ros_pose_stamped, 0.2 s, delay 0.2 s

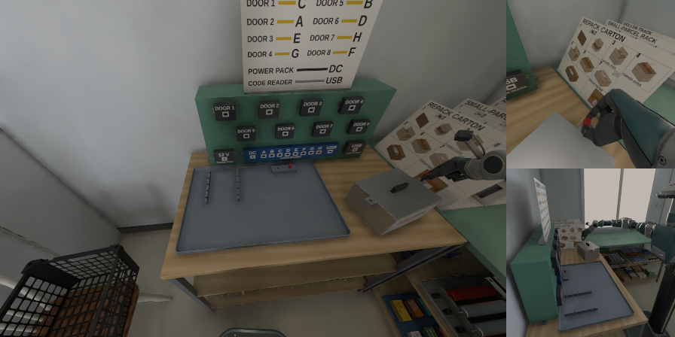R 577 -606 149, 31 26 -92, 61 -79 -1, 5, tips 15 31 124, 16 58 126, 7 44 65, -10 42 57, -22 41 52. Base. Camera 135 -3 581, 73 3 -69, 4 -100 0
pose: {position: {x: 0.5767, y: -0.6065, z: 0.1489}, orientation: {x: -0.927, y: -0.315, z: -0.192, w: 0.072}}
gripper: {position: 0.0046}
thumb: {thumb_x: 0.0155, thumb_y: 0.0315, thumb_z: 0.1245}
index: {index_x: 0.0157, index_y: 0.0582, index_z: 0.1258}
middle: {middle_x: 0.0068, middle_y: 0.0441, middle_z: 0.0647}
ring: {ring_x: -0.0100, ring_y: 0.0421, ring_z: 0.0573}
little: {little_x: -0.0220, little_y: 0.0414, little_z: 0.0523}
base: {forward: 0.0000, left: 0.0000, turn_left: 0.000}

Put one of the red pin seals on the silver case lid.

pose: {position: {x: 0.5768, y: -0.6068, z: 0.1443}, orientation: {x: -0.927, y: -0.315, z: -0.192, w: 0.072}}
gripper: {position: 0.0000}
thumb: {thumb_x: 0.0163, thumb_y: 0.0378, thumb_z: 0.1231}
index: {index_x: 0.0169, index_y: 0.0516, index_z: 0.1235}
middle: {middle_x: 0.0068, middle_y: 0.0441, middle_z: 0.0649}
ring: {ring_x: -0.0100, ring_y: 0.0421, ring_z: 0.0571}
little: {little_x: -0.0217, little_y: 0.0414, little_z: 0.0523}
base: {forward: 0.0001, left: 0.0001, turn_left: 0.000}
